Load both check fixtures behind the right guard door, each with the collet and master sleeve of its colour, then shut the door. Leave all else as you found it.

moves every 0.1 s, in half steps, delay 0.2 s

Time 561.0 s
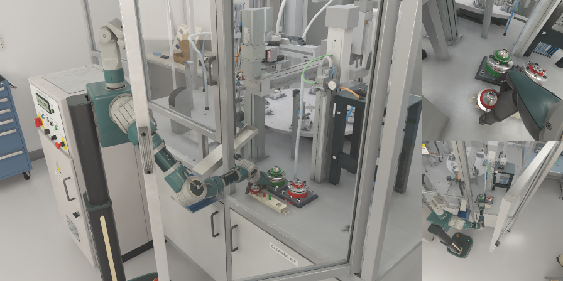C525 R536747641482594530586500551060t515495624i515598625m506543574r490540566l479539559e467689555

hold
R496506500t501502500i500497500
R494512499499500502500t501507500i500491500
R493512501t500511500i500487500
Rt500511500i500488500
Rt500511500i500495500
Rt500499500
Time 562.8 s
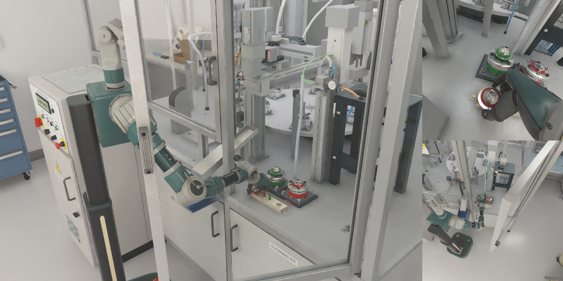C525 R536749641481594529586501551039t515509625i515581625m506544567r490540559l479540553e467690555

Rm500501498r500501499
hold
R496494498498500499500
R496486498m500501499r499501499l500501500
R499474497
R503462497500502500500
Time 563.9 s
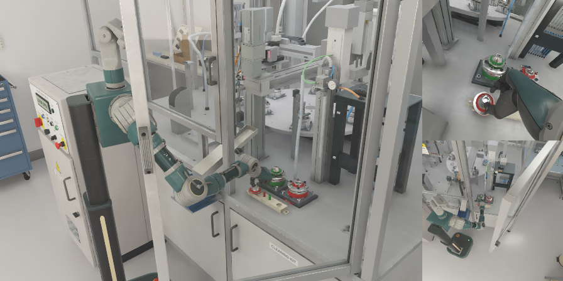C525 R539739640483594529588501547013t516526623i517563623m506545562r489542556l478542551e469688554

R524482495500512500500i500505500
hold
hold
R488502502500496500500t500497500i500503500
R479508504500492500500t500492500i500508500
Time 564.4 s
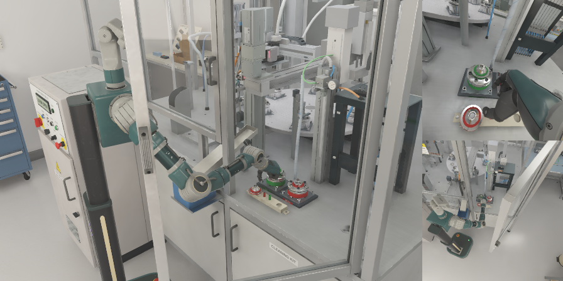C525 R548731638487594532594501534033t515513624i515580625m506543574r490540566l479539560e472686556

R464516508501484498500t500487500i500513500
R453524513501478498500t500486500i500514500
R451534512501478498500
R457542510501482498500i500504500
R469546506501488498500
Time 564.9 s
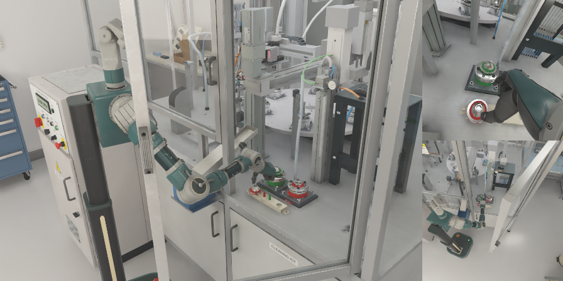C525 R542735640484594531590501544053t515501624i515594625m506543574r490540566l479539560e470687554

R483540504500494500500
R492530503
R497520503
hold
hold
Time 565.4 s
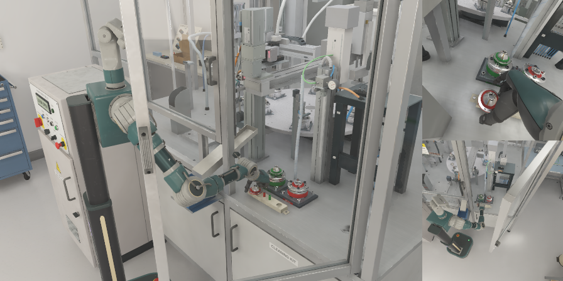C525 R535745641482594529585500552060t515496624i515598625m506543574r490540566l479539560e467689554

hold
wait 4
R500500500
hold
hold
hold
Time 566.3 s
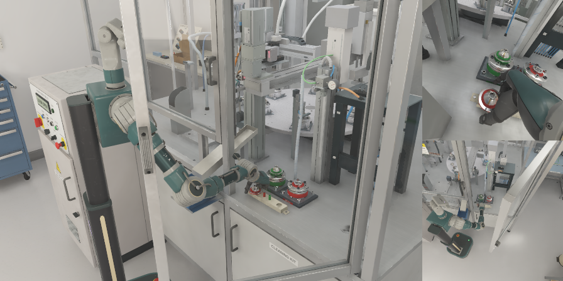C525 R535746641482594529585500552060t515496624i515598625m506543574r490540566l479539560e467690554

R498508499t500507500i500494500
R501516498t500512500i500488500
R501516498t500513500i500488500
Rt500507500i500495500
Rt500506500i500495500m500500499r500500499l500500499
Rt501512500i501489500m500500497r500500497l500500497
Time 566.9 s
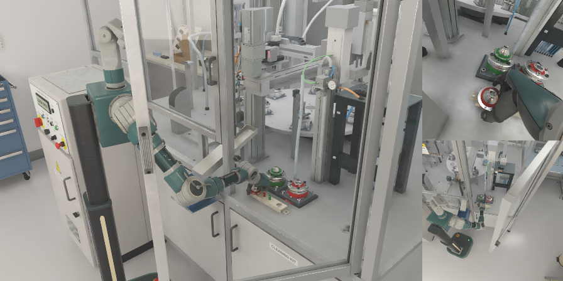C525 R536749641482594529585500552043t515507624i515587625m506543574r490540566l479539560e467690555

Rt501518499i501483499l501500497
Rt501519498i501483498m500500497r500500497
Rt501521498i501481498m500500497r500500497l501501498
Rm500500497l500500498
Rm500500497r499500497l500500498
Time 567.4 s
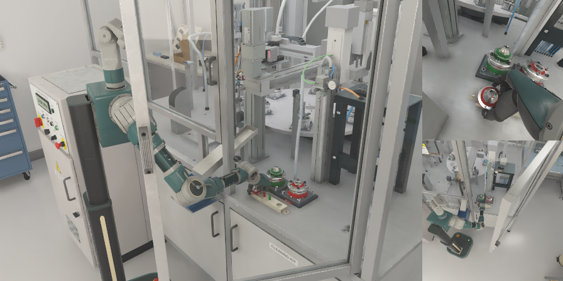C525 R536749640482594529585500552038t515510624i515583625m506543571r491540562l479539557e467690555

Rm500500497l500500498
Rm500500497r500501497l500501498
hold
Rm500501497r500501498l500501498
hold
hold
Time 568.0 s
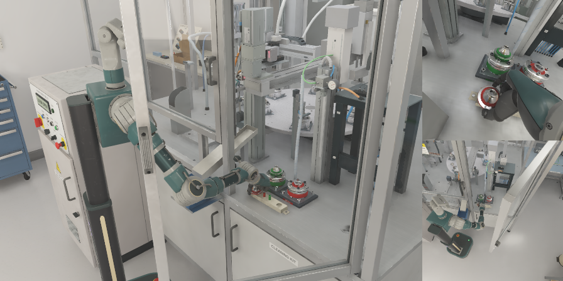C525 R536749640482594529585500552038t515510625i515583625m506543565r490541558l479540553e467690555

R498494499498500499500m500501499r500501499l500501499
R498488499
R500474500
R504460500500502500500
R514450497500508500500
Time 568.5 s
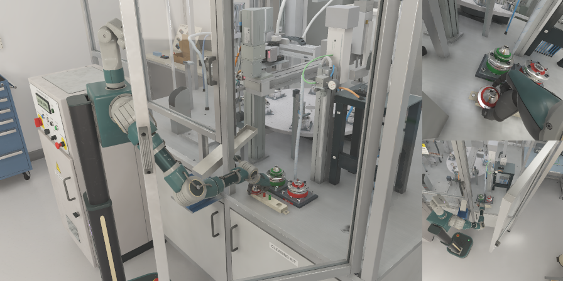C525 R536749640482594528585501553039t515510625i515583625m506545563r490542556l478542551e467690555

R526442496502512501500
R540440493502518501500
R553442492500524500500
R560452491499528502500
R566464489500532500500
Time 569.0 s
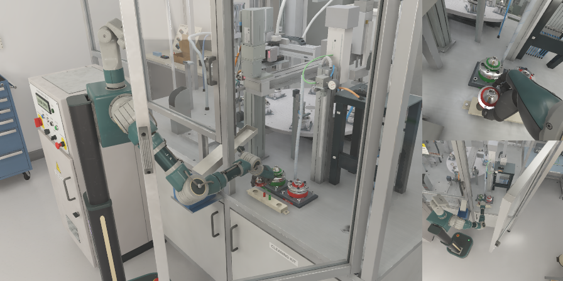C525 R542737639484594531589501545039t515510625i515583625m506545563r490542556l478542551e470687554

R570478489500534500500
R573488488500536500500
R575494488500536500500
R572498489500536500500
R569498491501532498500
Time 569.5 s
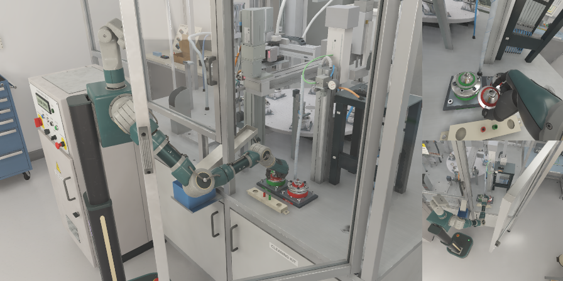C525 R561729636493594534599501517039t515510625i515583625m506545563r490542556l478542551e476685563

R563500490499526497500
R552500490499518497500
R540500493500512500500
R526502496
R513500499
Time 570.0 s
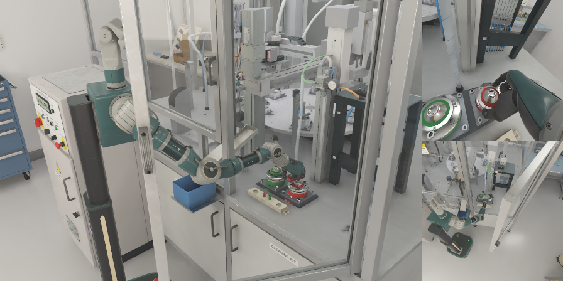C525 R579730634502594534600501492039t515510625i515583625m506545563r490542556l478542551e482680575

R503498499499500497500
hold
R496496500
hold
hold
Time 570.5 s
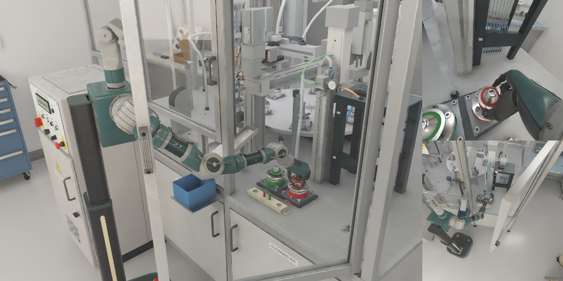C525 R583731633503594534599501489039t515510625i515583625m506545563r490542556l478542551e484677578

R496498500501500498500
R494500498503500497500
R493502497504500495500
R494504498503500497500
R496506500
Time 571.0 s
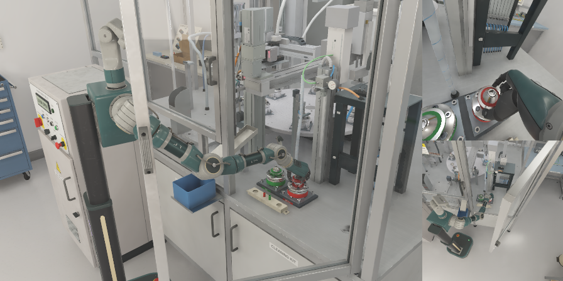C525 R583731633504594535599500489039t515510625i515583625m506545563r490542556l478542551e484678578

R497506501
R497506501
R497506501
R496506500
R496506500
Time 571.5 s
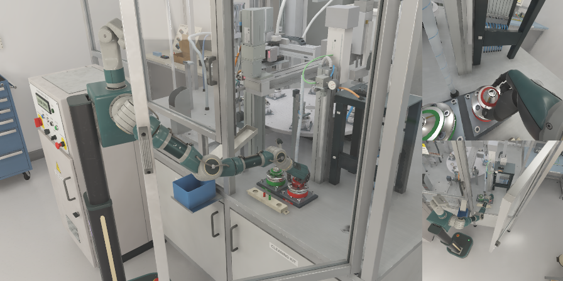C525 R583733633505593537599499489039t515510625i515583625m506545563r490542556l478542551e483679578

R496504500
hold
hold
R497500501t500510499i501490499
Rt499500500i500499500
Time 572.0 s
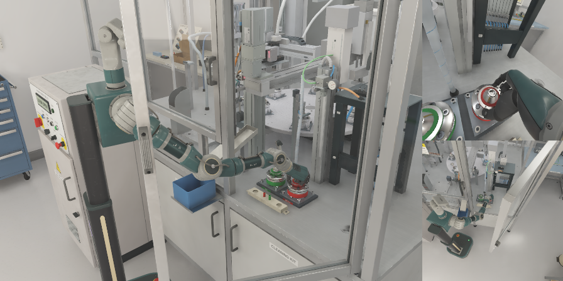C525 R583735633505593537599499489039t515510625i515583625m506545563r490542556l478542551e483679578

R497498501t500499500i500501500
Rt500499500i500502500
Rt500499500i500502500
R496498500t500498500i500503500
Rt500493500i500507500m500499504r500500503l501498502
Rm500498507r500499504l500499503
Rt501496500m500498507r500497504l500498506
Rm500500506r500499506
Ri501500500m500500505l500500503
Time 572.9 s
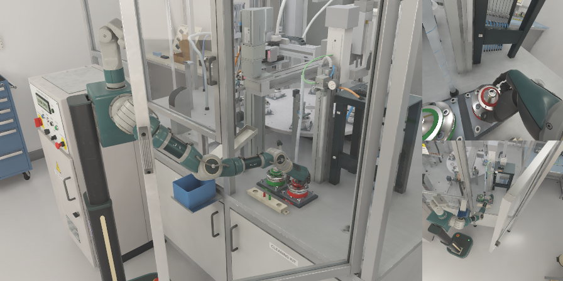C525 R583735633505593537599499489051t514502625i514592625m506543568r490541559l478540554e483679578

Rl501500502
Rr500500502
R497496501
R497490501l500500501
R496480500
R496468500
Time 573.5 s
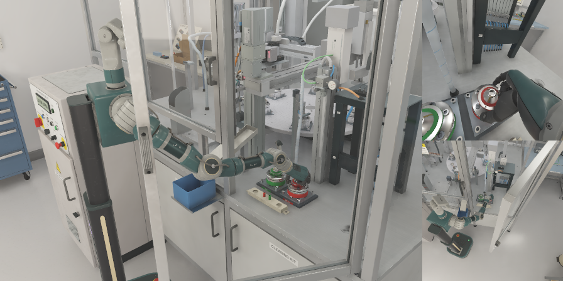C525 R583735633505593537599499489051t515501625i515592625m506543574r490540565l479539559e483679578

R496458500e508490486
R497456501
R497464501
R497476501
hold
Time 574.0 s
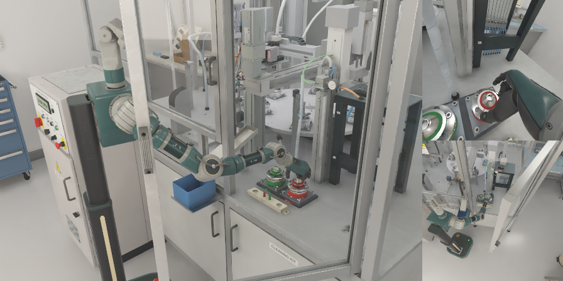C525 R583727633505593536599499489051t515501625i515592625m506543574r490540566l479539559e484678575

R497494501
hold
hold
R486498498500498500500t500504500i500494500
R473498493503496499500t500510500i500489500
R450498485504494500500t500510500i500488500
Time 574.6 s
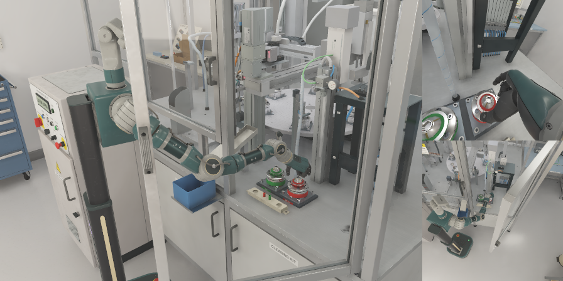C525 R583724633505593537599499489051t515501625i515592625m506543574r490540566l479539559e484677575

R433500480506490501500t500510500i500488500
R417506475509486499500t500509500i500488500
R411516473511486500500t500509500i500495500
R411532473510486502500t500509500i500495500
R421546477508488501500t500501499i500495499
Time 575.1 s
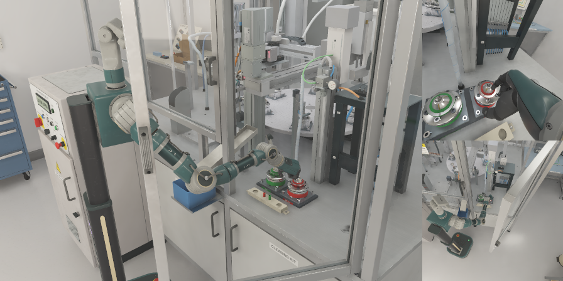C525 R570725629502591541600499496029t515515625i515574625m506543574r490540566l479539559e476685562

R437556484506490501500t501506498i501488498m500500498r500500498l500500498
R453560488506492501500t500500499i499500500m500501500r499500500l500499500
R473556493t500507499i500497499m500501500l501500500
R486548496t499499501i499505501m500500501r500500501l500500501
R493532501t500501500i500499500
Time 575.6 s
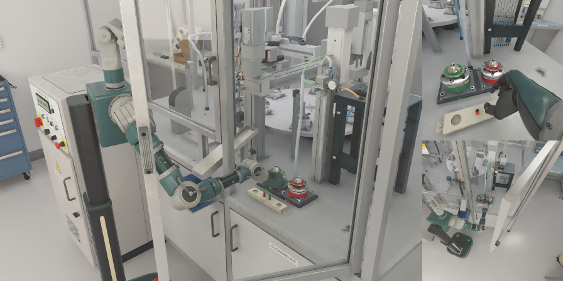C525 R551736623497588547600500506015t516524623i516565624m506543573r490540565l478539558e462691548

R496520500t500507499i501492499m500500498r500500498l500500498
R497508501t500500501i500502500m500500501r500500501l501500500
Rm500500501r500500501
Rt500496501i499506501
hold
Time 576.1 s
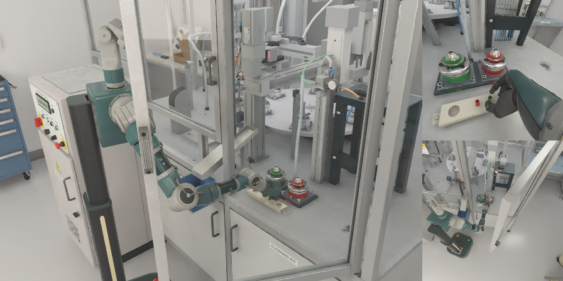C525 R550745623497588548600500507010t515528623i516563624m506544573r490540565l479539558e460692549

hold
R497506501t500507500i500495500
R497514501t500512500i501490500
R497512501t500505500i500494500
R497504501t500506498i500493498m500500499r500500499
Rt500502500i500498500m499500500r500501500
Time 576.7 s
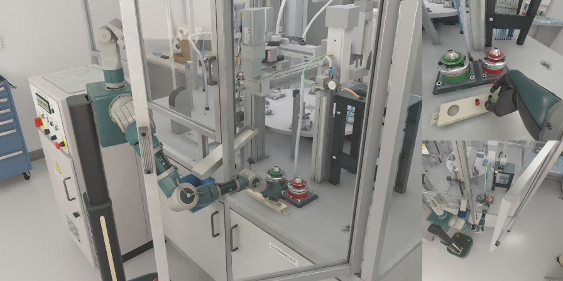C525 R550746623497588548600500507008t515531625i515564626m507543574r490540566l479539559e460693550

Rt500501500i500499500r500501500
Rt500507498i501493498m500500499r500500499l500500499
Rt501515495i502485495m501500497r500500497l500500497
Rt502517494i503483494
Rm500500497r500500497l501500497
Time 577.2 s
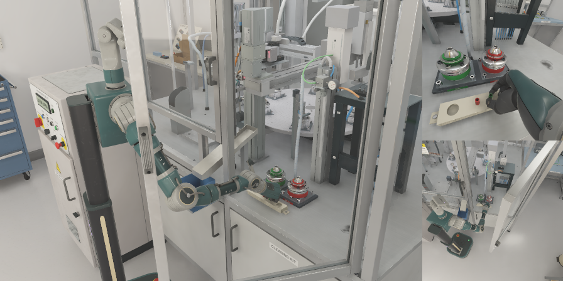C525 R550747623497588548600500507001t515536624i516559625m506543574r490541566l479539559e460693550

Rm500500497r500500497
R497496501m500500497l501501498
R497492501m500500497r500500497l500500498
R497486501e507492490
R497474501m500500497r500501497l500500498e507492488
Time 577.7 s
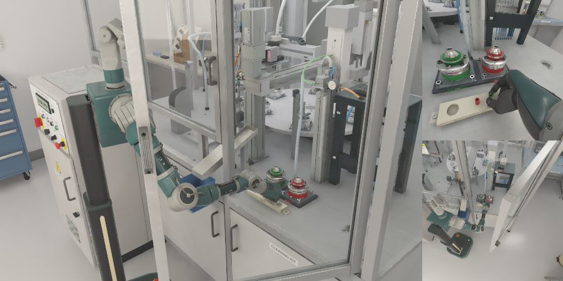C525 R549747623497588548600500507000t515537624i516557625m507544569r490540561l479540555e460693550

R499460506
R501448513m500500497l500501499
R504434521m500501498r499501498l500501499
R506426531502502501500
R509424541
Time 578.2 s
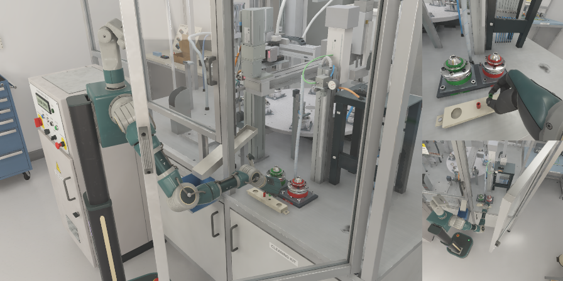C525 R550739624497588548600500506000t515537624i516557625m507544565r491541557l479540552e461691548

R512434553500504500500r500501499l500501499
R517446562500504500500
R519466571500506500500
R523482577500506500500
R524494582500506500500
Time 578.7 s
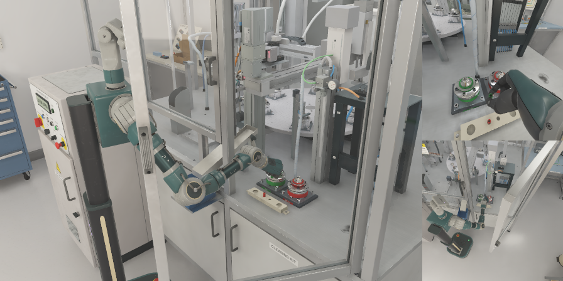C525 R554722635498587549600500503000t515537624i516557625m507545563r490543556l478542551e468690556

R523498579500506500500
R517502566
R514502549499504497500
R507504529
R504502517
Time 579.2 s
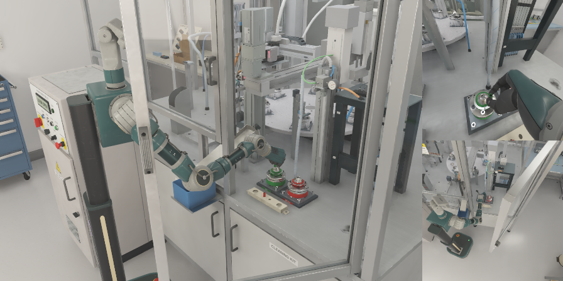C525 R560721655500587549600501499000t515537624i516557625m507545563r490543556l478542551e474688576

R499502506500500500500
Rt503517494
hold
hold
hold
